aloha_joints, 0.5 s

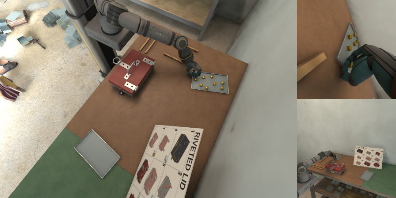R joints 40 64 59 76 -98 37 34, 682 -73 2, 15 -32 -93, 98 18 10, 0, tips 14 33 90, 16 44 91, 6 38 53. Torso joints 502. Base. Camera 677 -536 702, -19 29 -94, 86 52 -1
[0.691, 1.120, 1.025, 1.325, -1.715, 0.641, 0.593, 0.00, 0.014, 0.033, 0.090, 0.016, 0.044, 0.091, 0.006, 0.038, 0.053, 0.502, 0.000, 0.000, 0.000]

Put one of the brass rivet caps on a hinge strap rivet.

[0.906, 0.984, 1.050, 1.644, -1.833, 0.584, 0.774, 0.00, 0.016, 0.043, 0.084, 0.018, 0.034, 0.085, 0.006, 0.037, 0.053, 0.502, 0.000, 0.000, 0.000]
